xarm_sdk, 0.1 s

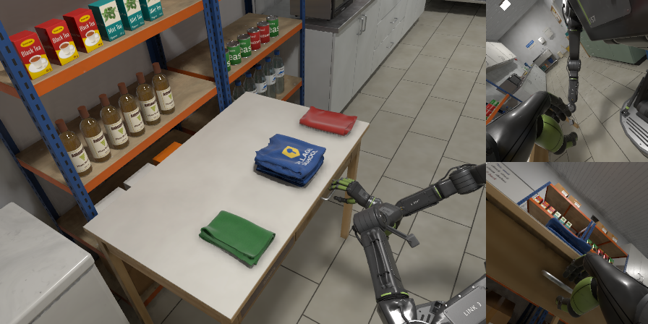R 633 -151 734, 91 -1 -41, 41 1 91, 36, tips 15 21 124, 21 72 126, 4 73 126, -12 73 122, -28 75 109. L 347 131 959, -1 -21 -98, 10 97 -21, 31, tips 15 -24 124, 21 -70 125, 4 -69 126, -12 -70 122, -28 -72 109. Base. Camera 223 923 1872, 49 -60 -64, -82 -56 -10
right.set_servo_cartesian([633.3, -151.3, 733.9, 114.2, 0.6, 89.5])
right.set_gripper_position(322)
right.move_thumb(15.2, 21.1, 124.4)
right.move_index(21.1, 72.4, 125.5)
right.move_middle(4.0, 72.6, 125.6)
right.move_ring(-12.5, 72.8, 122.0)
right.move_little(-27.6, 74.7, 108.9)
left.set_servo_cartesian([347.4, 131.0, 959.4, -167.6, 0.5, 174.4])
left.set_gripper_position(272)
left.move_thumb(15.0, -23.8, 124.1)
left.move_index(20.9, -69.6, 125.2)
left.move_middle(4.0, -69.4, 125.6)
left.move_ring(-12.5, -69.7, 121.5)
left.move_little(-27.6, -71.8, 109.1)
base.move(0.0, 0.0, 0.0)

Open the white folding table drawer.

right.set_servo_cartesian([638.2, -152.7, 732.1, 114.3, 0.6, 89.4])
right.set_gripper_position(321)
right.move_thumb(15.4, 21.1, 124.4)
right.move_little(-27.6, 74.8, 108.9)
left.set_servo_cartesian([347.2, 131.0, 959.4, -167.6, 0.5, 174.4])
left.move_thumb(14.9, -23.7, 124.9)
left.move_index(20.7, -70.2, 125.5)
left.move_middle(4.0, -69.3, 125.6)
left.move_ring(-12.5, -69.9, 121.2)
left.move_little(-27.6, -72.0, 109.1)
